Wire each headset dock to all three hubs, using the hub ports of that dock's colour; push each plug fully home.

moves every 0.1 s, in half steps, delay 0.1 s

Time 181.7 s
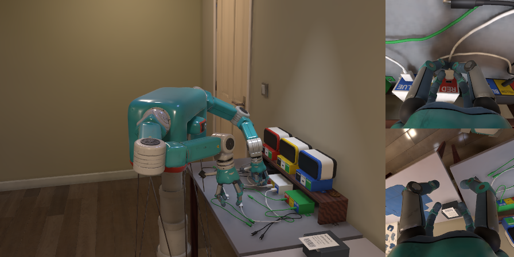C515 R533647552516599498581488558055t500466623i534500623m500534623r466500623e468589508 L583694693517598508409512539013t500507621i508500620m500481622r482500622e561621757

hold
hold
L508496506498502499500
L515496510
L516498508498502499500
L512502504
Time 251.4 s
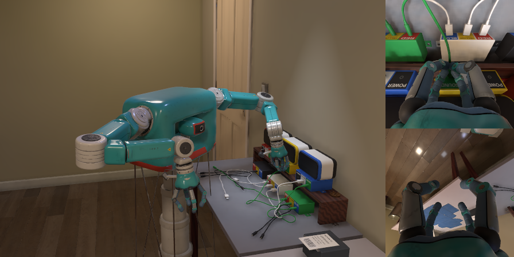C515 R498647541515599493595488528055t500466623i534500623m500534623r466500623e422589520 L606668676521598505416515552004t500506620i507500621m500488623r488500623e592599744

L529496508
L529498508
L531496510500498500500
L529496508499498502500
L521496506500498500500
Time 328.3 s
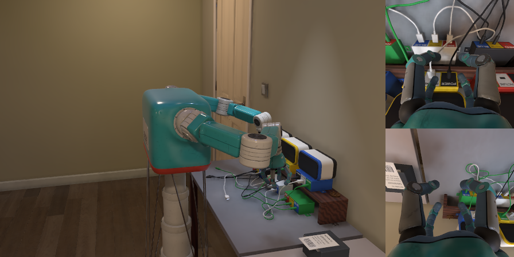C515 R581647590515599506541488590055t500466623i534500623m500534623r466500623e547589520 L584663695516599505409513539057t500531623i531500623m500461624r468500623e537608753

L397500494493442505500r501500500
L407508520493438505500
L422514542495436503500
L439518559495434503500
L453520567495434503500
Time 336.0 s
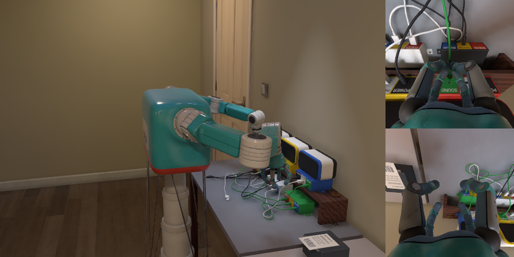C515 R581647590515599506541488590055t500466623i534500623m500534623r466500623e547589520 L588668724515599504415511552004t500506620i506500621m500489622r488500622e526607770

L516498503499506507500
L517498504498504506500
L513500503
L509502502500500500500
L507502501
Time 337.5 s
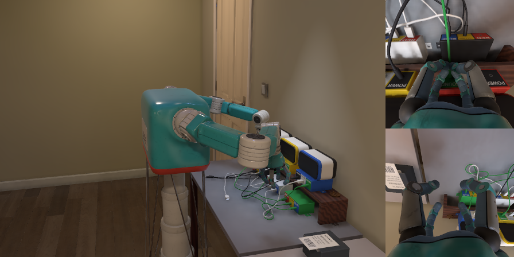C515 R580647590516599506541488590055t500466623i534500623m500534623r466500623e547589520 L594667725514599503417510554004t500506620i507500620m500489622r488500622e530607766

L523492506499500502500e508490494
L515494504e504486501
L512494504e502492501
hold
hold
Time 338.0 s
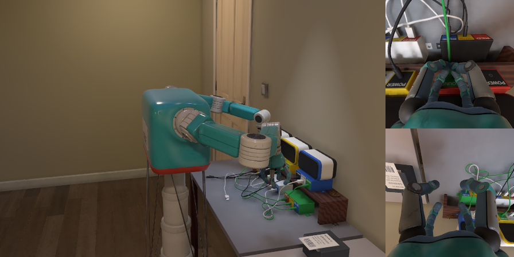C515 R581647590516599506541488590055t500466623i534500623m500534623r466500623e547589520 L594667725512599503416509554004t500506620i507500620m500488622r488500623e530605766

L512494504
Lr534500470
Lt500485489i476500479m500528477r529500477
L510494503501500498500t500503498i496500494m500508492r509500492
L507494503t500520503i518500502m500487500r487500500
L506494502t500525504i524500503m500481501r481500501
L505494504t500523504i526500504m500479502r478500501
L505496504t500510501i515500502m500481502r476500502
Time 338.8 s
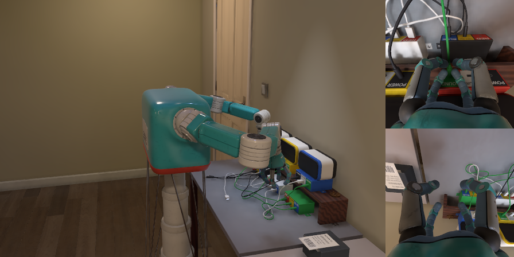C515 R581647590516599506541488590055t500466623i534500623m500534623r466500623e547589520 L594667725513599503416509554034t500526623i522500622m500478622r484500621e530605766

L503496505t500502500i505500500m500486500r476500502
L504494508m500498500r475500502
L502484507i499500500m500504500r476500502
L501476506r476500502
L484476500
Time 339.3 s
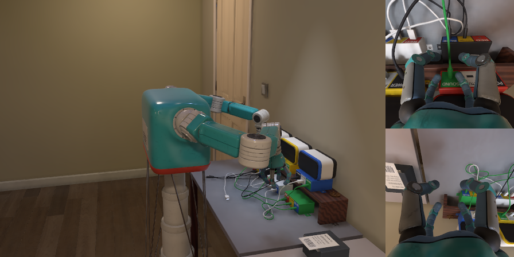C515 R581647590515599506541488590055t500466623i534500623m500534623r466500623e547589520 L593665724513599503416509554051t500531623i531500623m500467623r471500622e529604767

L464484494500504500500r482500501
L443494487502522504500r496500501
L435496485505546504500r511500500
L439496484506560505500r514500500
L445496486506564508500r512500500
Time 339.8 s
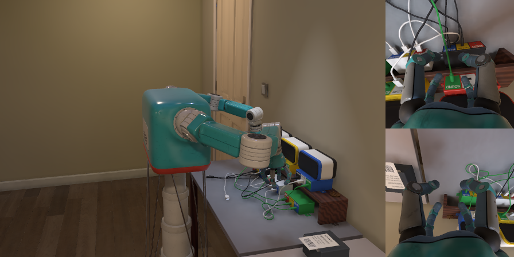C515 R581647590515599506541488590055t500466623i534500623m500534623r466500623e547589520 L581663722512599503431507572049t500531623i531500623m500469623r460500623e524603773

L452496489506564508500
L456498490506564505500
L458500492506562505500
L459500493505562507500
L463500495505564507500
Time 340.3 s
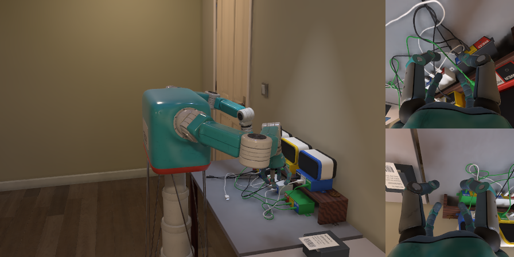C515 R581647590515599506541488590055t500466623i534500623m500534623r466500623e547589520 L568663719508600503483499599049t500531623i531500623m500469623r469500623e522601777

L464502497505564507500
L464504497502564507500
L463506498502564507500e494490508
L464506499502562507500e496490505
L466508501502562507500e495490506
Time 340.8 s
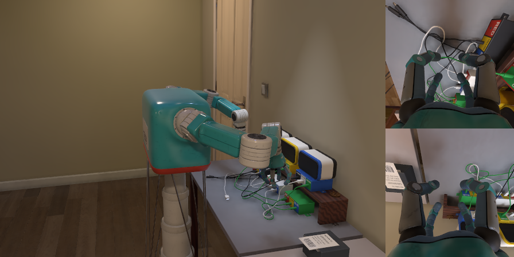C515 R581647591515599506541488590055t500466623i534500623m500534623r466500623e547589520 L558665718504600502542496591049t500531623i531500623m500469623r469500623e520598779

L467508502502564507500
L467510502501564506500
L468512505501564506500
L468512505501564506500
L469512506501564506500
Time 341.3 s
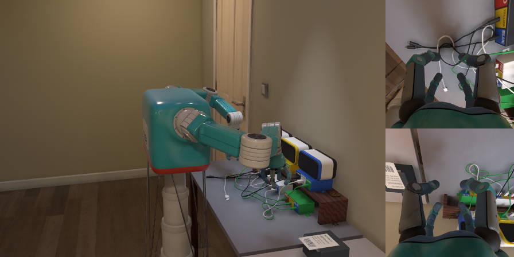C515 R581647590515599506541488590055t500466623i534500623m500534623r466500623e547589520 L550668719500600502586499551049t500531623i531500623m500469623r469500623e518597781

L469512506499564507500
L469514506499564507500
L469514506498564506500
L468514508498564506500
L467514509498562506500
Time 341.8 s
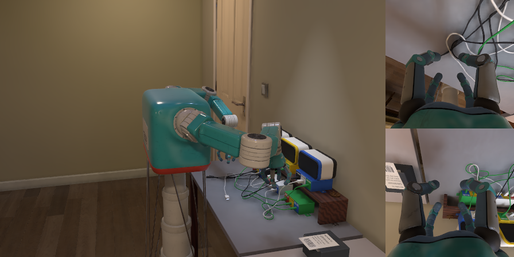C515 R581647590515599506541488590055t500466623i534500623m500534623r466500623e547589520 L542672721496600503600504493049t500531623i531500623m500469623r469500623e516596783

L465516508498562506500
L464518507497564507500
L464518507497564507500
L462518508495564506500
L458522510495564506500
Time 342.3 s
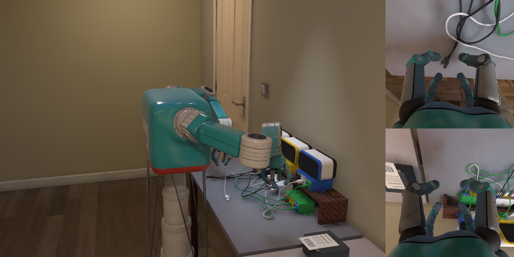C515 R581647590515599506541488590055t500466623i534500623m500534623r466500623e547589520 L532678723492600504578509438049t500531623i531500623m500469623r469500623e513597784

L456528510495564506500
L465534508495554506500
L476536504496540505500
L487526503499524502500
L496510502
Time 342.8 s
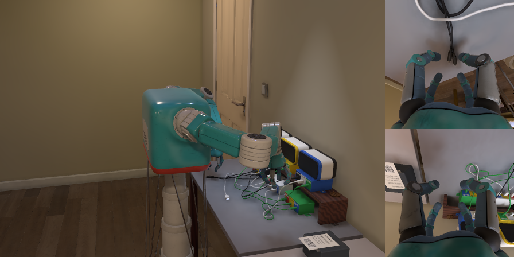C515 R581647590515599506541488590055t500466623i534500623m500534623r466500623e547589520 L523687725489599504539508408049t500531623i531500623m500469623r469500623e512600785

L497500500500502500500
L498498499
L497498500
L476508519500502500500
L445520543500508500500
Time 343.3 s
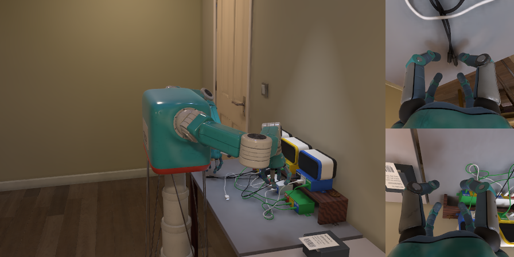C515 R581647590515599506541488590055t500466623i534500623m500534623r466500623e547589520 L521688726489599505536508407049t500531623i531500623m500469623r469500623e510600786

L440528549498508499500
L454530537e465500518
L476526519e491500505
L495520506e509502495
L503512497e519502490
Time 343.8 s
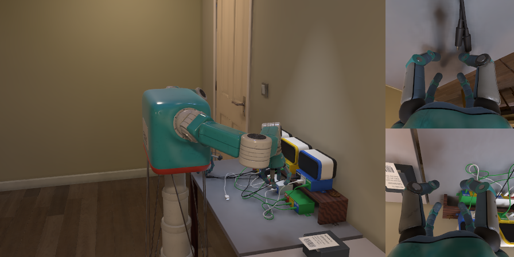C515 R581647590515599506541488590055t500466623i534500623m500534623r466500623e547589520 L512696735490599504533507406049t500531623i531500623m500469623r469500623e503600790

L504504488e522502489
L505500481e523508485
L507498475
L511498473
L517498473
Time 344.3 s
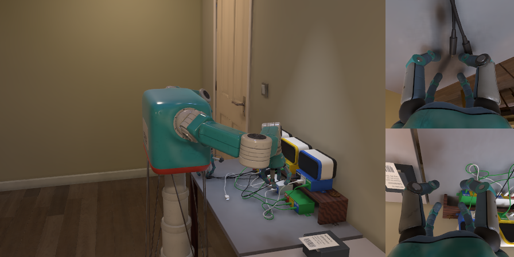C515 R581647590515599506541488590055t500466623i534500623m500534623r466500623e547589520 L514697729490599504533507406048t500531623i531500623m500469623r469500623e509602786

L523498475
L529498480
L533498485
L534498489500500497500
L525498495
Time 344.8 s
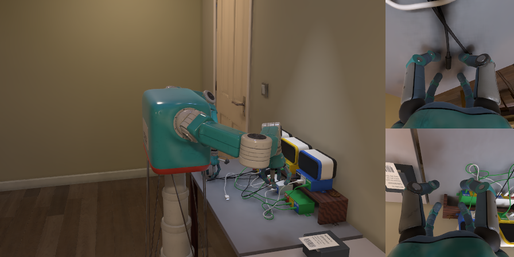C515 R581647590515599506541488590055t500466623i534500623m500534623r466500623e547589520 L522697725490599504533507406048t500531623i530500623m500469623r469500623e516603781

L510498498
hold
L500498500
Lt500499500i499500500m500501500r502500499
L501498498t500496500i495500500m500504500r506500500
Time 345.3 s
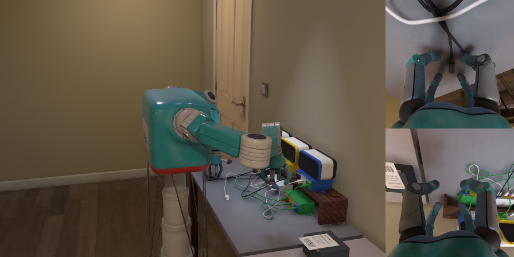C515 R581647590515599506541488590055t500466623i534500623m500534623r466500623e547589520 L523697724491599504533507406048t500530623i530500623m500469623r469500623e516603781

L503500497
L504500495502498501500t500496500i495500500m500504500r505500500
L504500495t500496500i495500500m500504500r505500500
L504500495500498500500t500496500i496500500m500504500r505500499
L504500495500498500500t500496500i496500500m500504500r505500500
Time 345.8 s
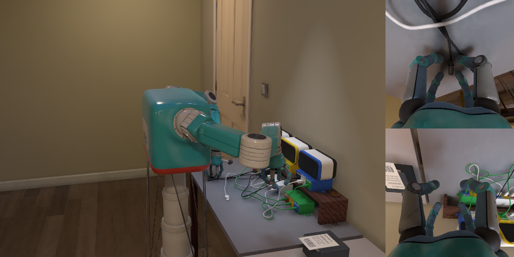C515 R581647590515599506541488590055t500466623i534500623m500534623r466500623e547589520 L525697723490599504535508406035t500523623i523500623m500475623r477500623e517603780

L504500495t500496500i496500500m500504500r505500500
L503500497i496500500m500504500r504500500
L501500498t500497501i496500501m500504500r505500500
L500502500500498500500t500497501i496500501m500505500r505500500
Lt500497500i496500500m500505500r505500500
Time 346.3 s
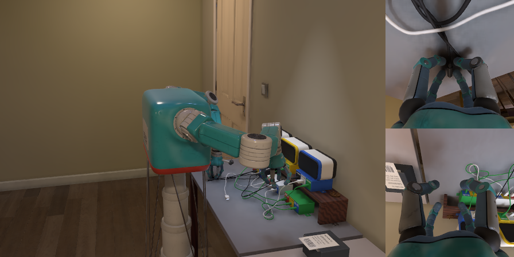C515 R581647590515599506541488590055t500466623i534500623m500534623r466500623e547589520 L526697722490599504535507407024t500518623i518500623m500480623r483500623e518604779

L497504500t500496500i495500500m500505500r505500500
Lt500496500i495500500m500505500r505500500
L496504502t500496501i496500500m500505500r506500500
Lt500496501i496500501m500499500r500500499
Lt500496500i495500500m500499499r500500499
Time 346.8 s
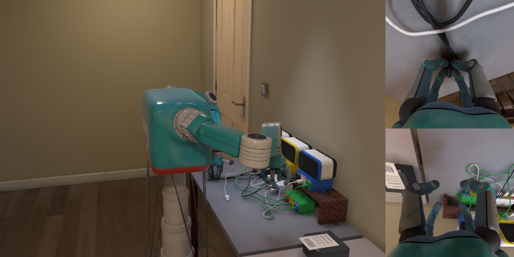C515 R581647590515599506541488590055t500466623i534500623m500534623r466500623e547589520 L526697722491599504536507407014t500512623i512500623m500484624r487500624e518604779

Lt500495500i500500499
L496504502t500493496i490500494m500512495r513500494
L495502503t500484489i476500483m500527485r527500483
Lt500476481i465500471m500537472r536500470
Lt500476480i464500469m500536470r536500468
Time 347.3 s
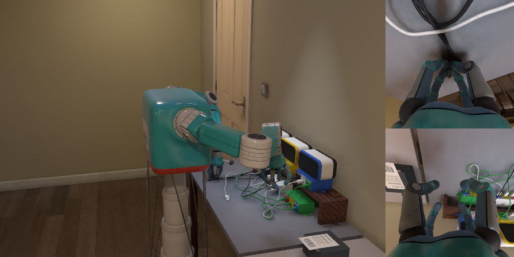C515 R581647590515599506541488590055t500466623i534500623m500534623r466500623e547589520 L526697722490599504536507407006t500507621i508500621m500487622r489500622e518604779

Lt500477482i466500470
hold
Lt500479483i468500471
L497498500
L497492500
L497478500
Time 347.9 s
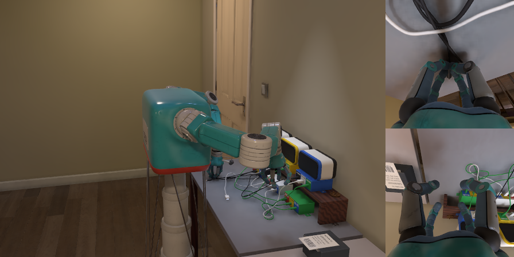C515 R581647591515599506541488590055t500466623i534500623m500534623r466500623e547589520 L525696722490599504536508407005t500506620i507500621m500487622r489500622e518603779

L500464500
L498468499
L498484499
hold
hold
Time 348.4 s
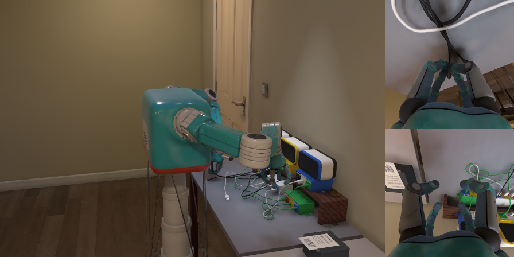C515 R581647590515599506541488590055t500466623i534500623m500534623r466500623e547589520 L525692722490599504536508407005t500506620i507500621m500487622r489500622e518600780

hold
L501472508
L502454520500496500500
L503470534503472497500
L506496543505448494500
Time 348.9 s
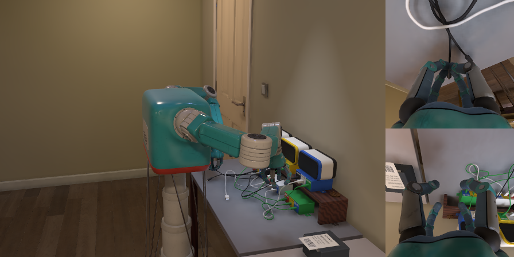C515 R581647590515599506541488590055t500466623i534500623m500534623r466500623e547589520 L526686726491599504544508410005t500506620i507500621m500487622r489500622e515595784

L509506543505438494500
L515504538505436494500
L518500532505436494500
L520496526503436493500
L519494524503436493500
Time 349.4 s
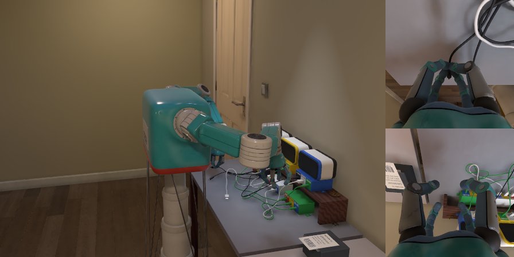C515 R581647590515599506541488590055t500466623i534500623m500534623r466500623e547589520 L530687736494600504587507451005t500506620i507500621m500487622r489500622e506595789

L520490519503436493500
L523488516503436493500
L524488515503436493500
L523488513502436491500
L522488510501436493500
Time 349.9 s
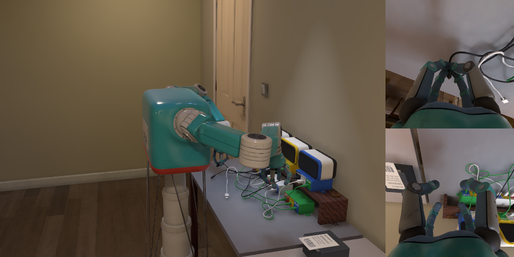C515 R581647590515599506541488590055t500466623i534500623m500534623r466500623e547589520 L537685741498600504600501510005t500506620i507500621m500487622r489500622e502595791

L521488509501436493500
L522490508501436493500
L523490506501436493500
L525490505498436493500
L525490505498436493500
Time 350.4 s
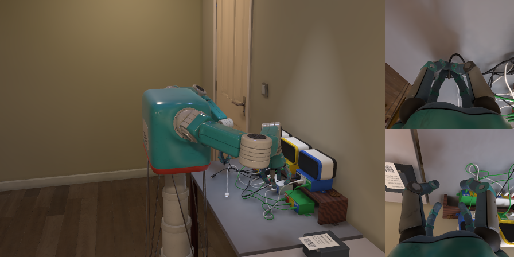C515 R581647590515599506541488590055t500466623i534500623m500534623r466500623e547589520 L544682743502600504576496565005t500506620i507500621m500487622r489500622e501596791

L526490503498436493500
L526490500498434493500
L526490500498434493500
L526492500496436492500
L526492500496436492500
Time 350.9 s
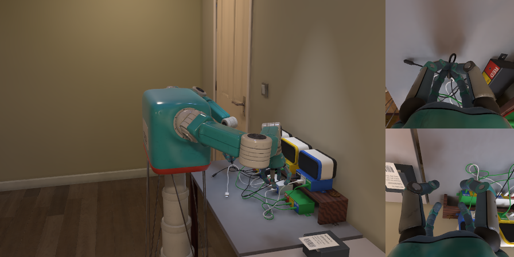C515 R581647590515599506541488590055t500466623i534500623m500534623r466500623e547589520 L552680743507600503519496598005t500506620i507500621m500487622r489500622e502599790

L527492499496436492500
L528492497496436492500e511508493
L528492497495436493500e513504493
L531492497494436492500e512510492
L532496495494436492500
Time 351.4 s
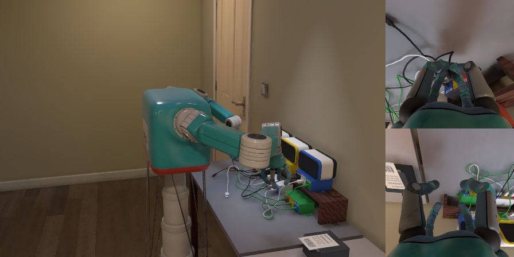C515 R581647590515599506541488590055t500466623i534500623m500534623r466500623e547589520 L560679743511599504459501591005t500506620i507500621m500487622r489500622e505601789

L534500497492436494500
L535508498492436494500
L533518498492438494500
L527534499494448492500
L520550501495460493500
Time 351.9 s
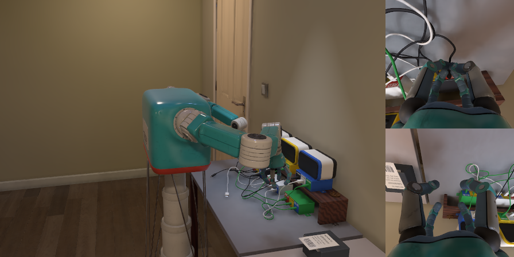C515 R581647590515599506541488590055t500466623i534500623m500534623r466500623e547589520 L568684742514599504420509560005t500506620i507500621m500487622r489500622e508609785

L514554501497476497500
L509546502
L504524501
L500506500
hold
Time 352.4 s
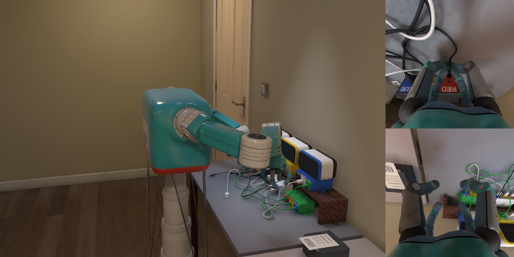C515 R581647590515599506541488590055t500466623i534500623m500534623r466500623e547589520 L571693743514599504414511551005t500506620i507500621m500487622r489500622e509615782

hold
L507496501
L516496503
L516498503
L512500502
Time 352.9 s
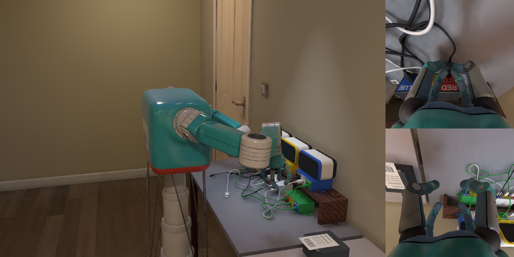C515 R581647590515599506541488590055t500466623i534500623m500534623r466500623e547589520 L573694743514599504415510551005t500506620i507500621m500487622r489500622e510615781

L507502503
L507500503
L506496502501502498500
L507492501
L509490502501500496500
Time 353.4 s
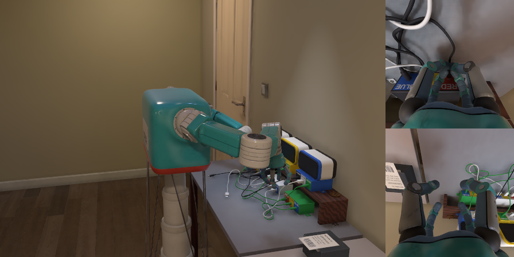C515 R581647590515599506541488590055t500466623i534500623m500534623r466500623e547589520 L575694744515599504415510552005t500506620i507500621m500487622r489500622e511616780

L513490503
L517490504
L522490505
L522490505
L522490505
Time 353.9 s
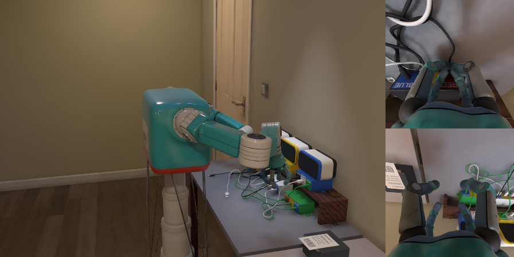C515 R581647590516599506541488590055t500466623i534500623m500534623r466500623e547589520 L576694744514599504415510551005t500506620i507500621m500487622r489500622e512616779

L523488506500500500500
L523486506497500503500
L516488503499500502500
L509488502
L507490501
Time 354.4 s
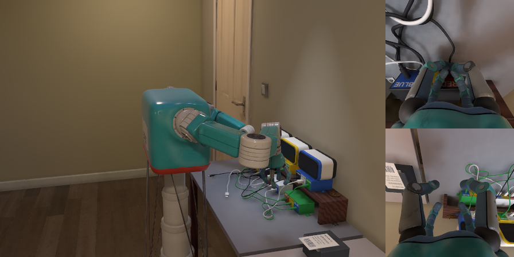C515 R581647591515599506541488590055t500466623i534500623m500534623r466500623e547589520 L577693744511599503415508552005t500506620i507500621m500487623r489500623e513615778

L507490501500498497500
hold
hold
L500498500500500500500
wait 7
Lt500480484i469500472m500534470r535500469
L503494500t500491492i481500484m500523482r523500482
L506490502500500497500t500511500i505500498m500500496r499500496
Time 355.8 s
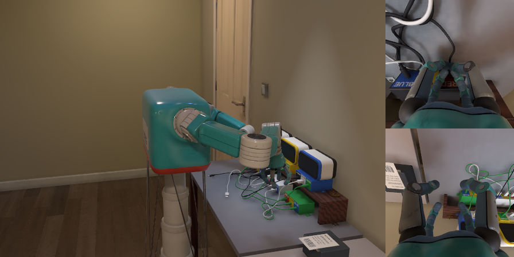C515 R581647590515599506541488590055t500466623i534500623m500534623r466500623e547589520 L577693744511599503415508552005t500506620i507500621m500487623r489500623e513615779

Lt500524503i522500502m500483500r482500500
L507492501501498498500t500526504i525500503m500480501r479500501
Lt500519503i522500503m500478502r478500502
Lt500506500i510500501m500477502r481500501
Li502500500m500476502r486500500
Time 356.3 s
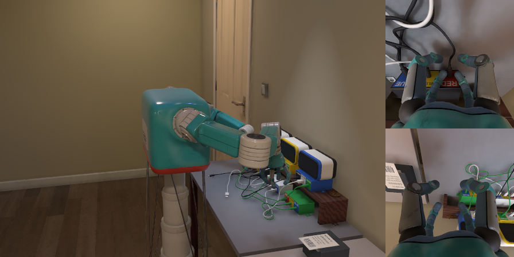C515 R581647590516599506541488590055t500466623i534500623m500534623r466500623e547589520 L576693744511599503415508552036t500532623i530500623m500482620r470500623e513615779

L513494500t500499500m500474503r498500500
Lm500472503r505500500
L514494499m500472503
Lm500471502r505500500
L515494497m500471502
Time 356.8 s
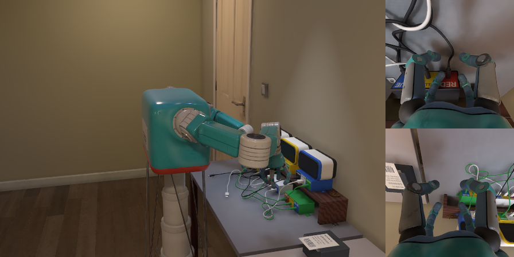C515 R581647590516599506541488590055t500466623i534500623m500534623r466500623e547589520 L575693745511599503415508552042t500531623i531500623m500476621r467500623e512615779

L514492496m500471501
L513488497m500471501
L510478498
L505466497
L498452496
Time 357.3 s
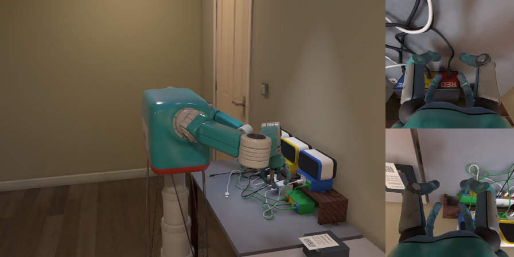C515 R581647590515599506541488590055t500466623i534500623m500534623r466500623e547589520 L574691744511599503415508553054t500531623i531500623m500464624r469500623e511614781

L485448496500504500500m500484499
L468464492502528504500m500493500
L458480489503550505500m500514500
L456490487505560507500m500520500
L462496487505564507500m500519499
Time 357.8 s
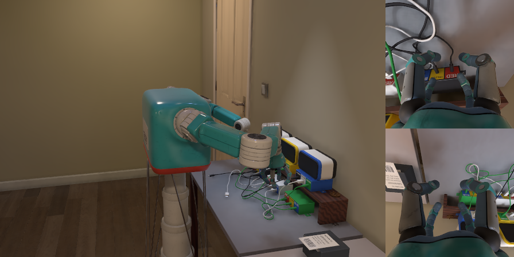C515 R581647590515599506541488590055t500466623i534500623m500534623r466500623e547589520 L568682742510599502431506572064t500531623i531500623m500454624r469500623e508608785

L466498488505564507500
L468496489502562507500m500505500
L469496490502562507500
L472498490503562505500
L474498491502564504500
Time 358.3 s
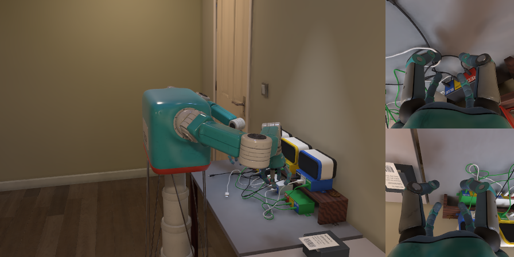C515 R581647590515599506541488590055t500466623i534500623m500534623r466500623e547589520 L559682739506600501484500599049t500531623i531500623m500469623r469500623e507605786

L474496491501564506500e502480504
L474498491501562506500
L475498490501562506500
L475498490501564506500
L475496490499564504500
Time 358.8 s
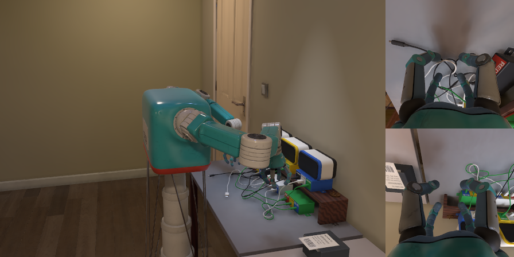C515 R581647590515599506541488590055t500466623i534500623m500534623r466500623e547589520 L552682736501600500542500591049t500531623i531500623m500469623r469500623e507601787

L474498491498562506500
L474498491498562506500
L474498491499564504500
L475496490497564503500
L475496490496562505500
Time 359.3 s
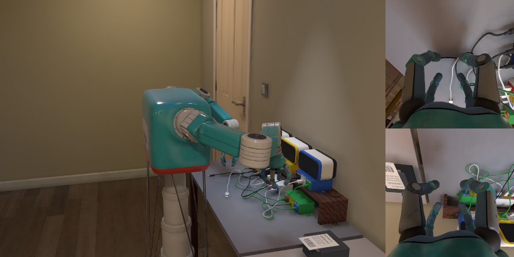C515 R581647590515599506541488590055t500466623i534500623m500534623r466500623e547589520 L545682734497600499586503551049t500531623i531500623m500469623r469500623e507599788

L472498490496562505500
L472498490496564505500
L472498490496564505500
L470498489495562503500
L469500488495562503500
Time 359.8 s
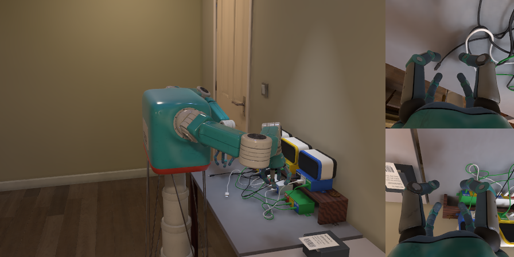C515 R581647590515599506541488590055t500466623i534500623m500534623r466500623e547589520 L538682731492600499600508494049t500531623i531500623m500469623r469500623e508597788

L465502487493564505500
L465508487493562505500
L472518490495552503500
L481526495496538502500
L490516497497520500500
